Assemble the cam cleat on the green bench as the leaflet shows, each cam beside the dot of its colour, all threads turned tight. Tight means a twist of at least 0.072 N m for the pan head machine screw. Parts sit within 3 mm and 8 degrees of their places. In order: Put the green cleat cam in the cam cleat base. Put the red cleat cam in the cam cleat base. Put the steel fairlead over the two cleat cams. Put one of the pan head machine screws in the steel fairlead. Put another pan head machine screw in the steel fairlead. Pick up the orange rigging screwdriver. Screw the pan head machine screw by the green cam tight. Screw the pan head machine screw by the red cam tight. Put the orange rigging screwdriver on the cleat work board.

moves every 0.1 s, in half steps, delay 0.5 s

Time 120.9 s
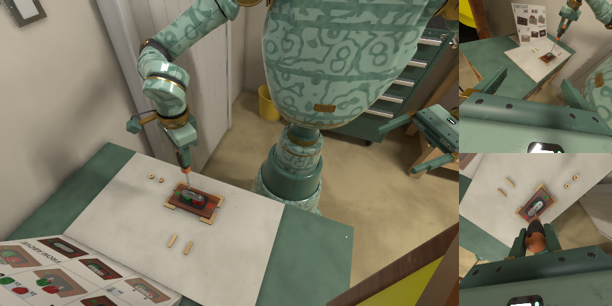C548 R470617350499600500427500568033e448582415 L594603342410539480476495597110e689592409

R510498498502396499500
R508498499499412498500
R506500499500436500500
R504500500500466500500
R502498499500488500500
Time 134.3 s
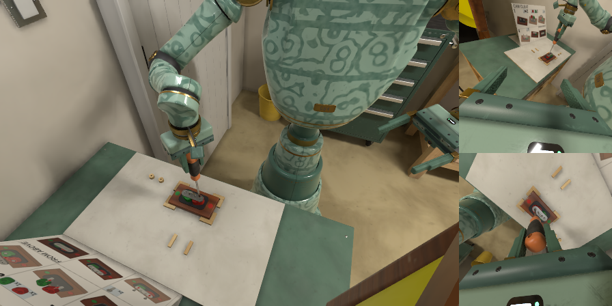C548 R476623347500600500418500443033e453588413 L594603342410539480476495597110e689591409

R501504502502620499500e488482497
R503504501502620499500
R503504501502620499500e491486495
R503504501502620499500
R503506501502620499500
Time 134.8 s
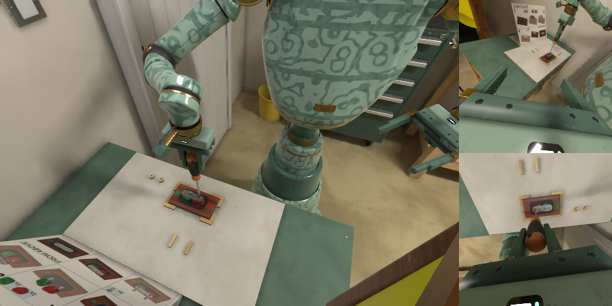C548 R477623348500600499413500549033e448581414 L595603342410539480476495597110e689592409

R503506501502620499500e496490495
R502506499502620499500
R502506499500622500500
R502506499499620498500e495490498
R500506500499620498500
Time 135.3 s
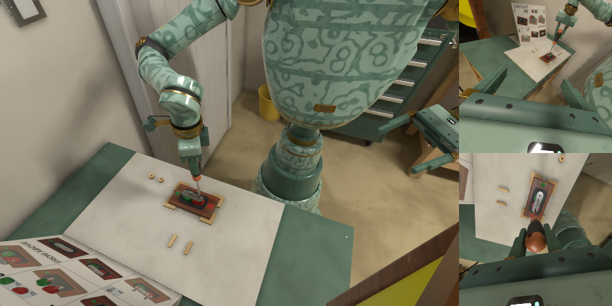C548 R477623348500600499495501600033e445578413 L594603342410539480476495597110e689592409

R499506498499620498500
R499506498499620498500e497494499
R500506500499622498500
R500506500499622498500
R498506501497620499500
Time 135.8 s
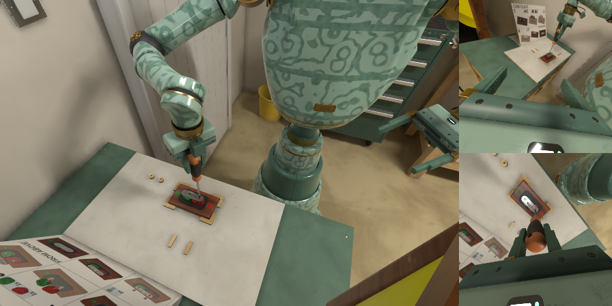C548 R477623347499600500592501538033e443573411 L594603342410539480476495597110e689592409

R498506501497612499500e497496503
R499506498499572498500
hold
R500506500499506498500
hold
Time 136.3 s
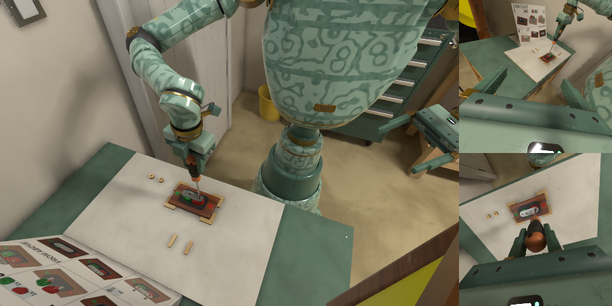C548 R477623347499600500582501442033e442571410 L594603342410539480476495597110e689592409

R500504500
R502496499500496500500
R502490499500482500500
R502488499499444498500
R503492501499406498500
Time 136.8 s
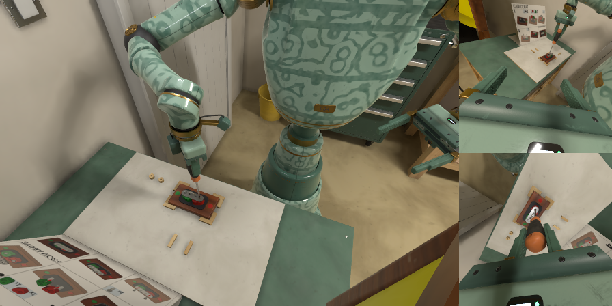C548 R477623347500600501541501409033e442570410 L594603342410539480476495597110e689592409

R503498501500388500500e505512502
R501500502500382500500
R501500502502382499500
R503498501501382502500e507516501
R502500504501382502500
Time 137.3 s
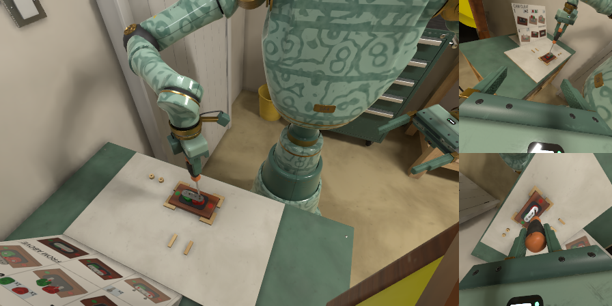C548 R477622347500600500566500425033e442569410 L594603342410539480476495597110e689592409

R502500504500384500500
R501500502502384499500e509518505
R499498503500384500500
R499500503500384500500
R499500503500382500500e511520504
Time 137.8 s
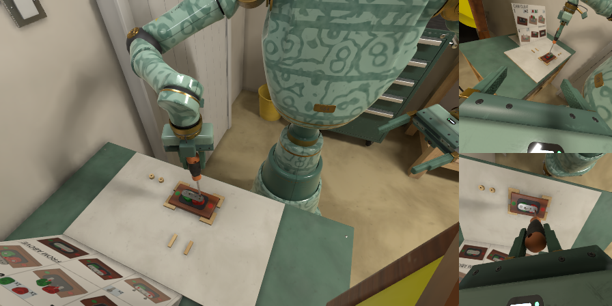C548 R477622347500600500599500515033e443572411 L594603342410539480476495597110e689592409

R499500503502382499500
R499498503500382500500e512520503
R498498501500384500500
R498500501500384500500e514522502
R498500501500384500500
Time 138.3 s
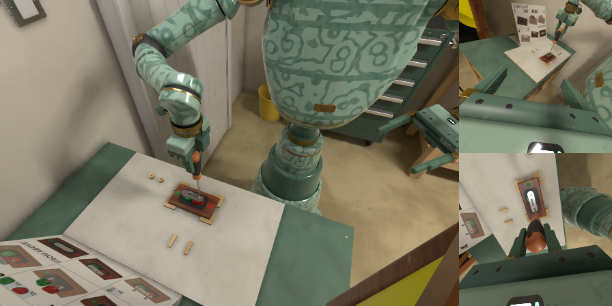C548 R477622348500600500532500595033e445576412 L594603342410539480476495597110e689591409

R497500499500384500500e518524501
R497498499500382500500
R497498499500384500500e508512499
R499500498500384500500e501502497
R499502498502390499500
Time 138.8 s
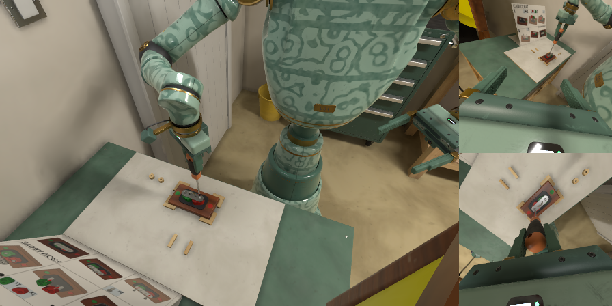C548 R477622348500600500429500571033e448582413 L594603342410539480476495597110e689592409

R500506500500432500500
R501512502500484500500
R501510502500546500500
R499506503500594500500
R501504502500616500500
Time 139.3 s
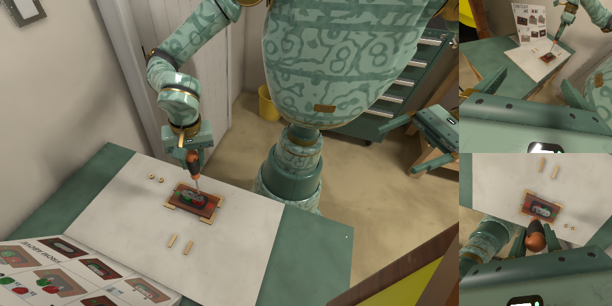C548 R476622348500600500405500469033e451586413 L594603342410539480476495597110e689592409

R501504502500620500500e487480499
R502504504500620500500
R502504504500620500500
R503504501502620499500e490484493
R503504501502620499500
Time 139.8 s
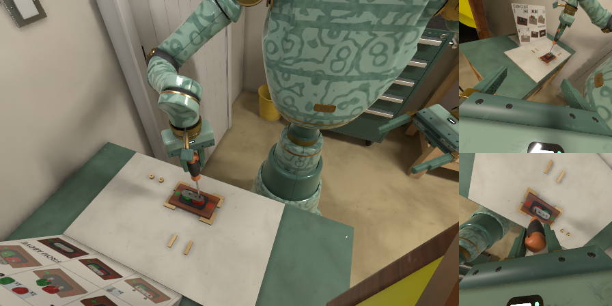C548 R476623348500600499404500474033e450585414 L595603342410539480476495597110e689592409

R503504501502620499500
R503504501502622499500e494490496
R503504501502622499500
R503504501502620499500
R502504499499620498500e496490495
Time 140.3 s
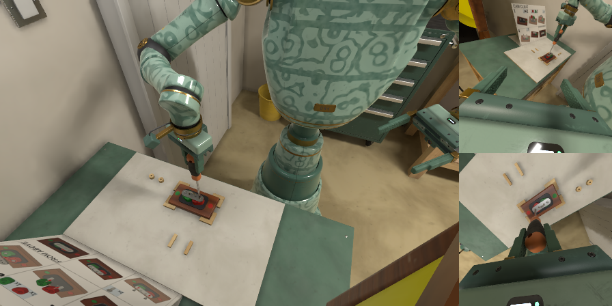C548 R477623348500600499442500582033e446578413 L594603342410539480476495597110e689592409

R502504499499620498500
R502504499499620498500
R502504499499622498500
R501504497499620498500e497494499
R499504498499620498500
